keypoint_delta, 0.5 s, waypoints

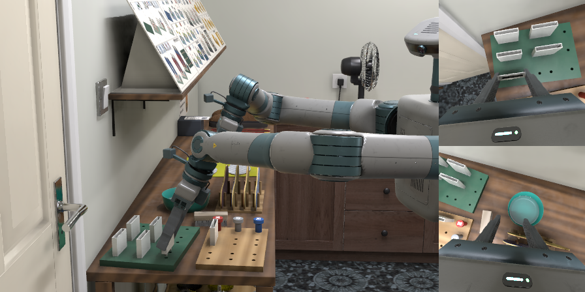R -40 498 1893, -42 91 -1, -2 0 100, 64. L -130 578 1527, -41 91 8, 20 0 98, 68. Base. Camera 1446, 0 22 98, 100 1 0

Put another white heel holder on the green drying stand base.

R500500500500500501500500501 L500516500498500490502500510 B500500501
